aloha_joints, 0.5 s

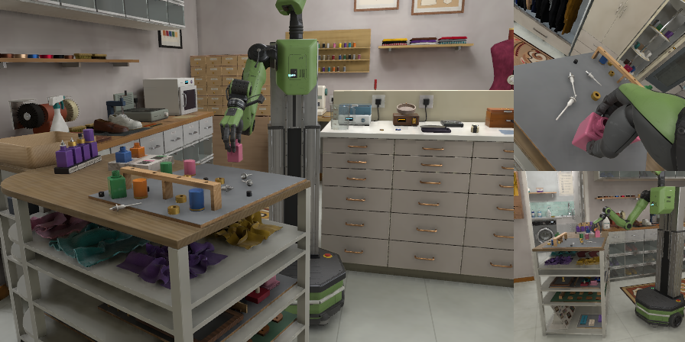R joints 30 12 100 -94 17, 602 -259 983, 0 -1 -100, 94 -33 0, 39, tips 15 18 124, 24 72 126, 7 73 125, -10 43 56. Torso joints 750. Base. Camera 2113 -159 1260, -97 -1 -24, -1 100 -2
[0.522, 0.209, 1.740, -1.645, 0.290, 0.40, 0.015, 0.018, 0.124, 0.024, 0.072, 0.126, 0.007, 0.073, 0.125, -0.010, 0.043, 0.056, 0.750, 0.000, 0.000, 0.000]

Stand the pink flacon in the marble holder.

[0.521, 0.210, 1.742, -1.645, 0.291, 0.25, 0.017, 0.040, 0.119, 0.023, 0.061, 0.124, 0.006, 0.062, 0.122, -0.010, 0.042, 0.056, 0.750, 0.000, 0.000, 0.125]
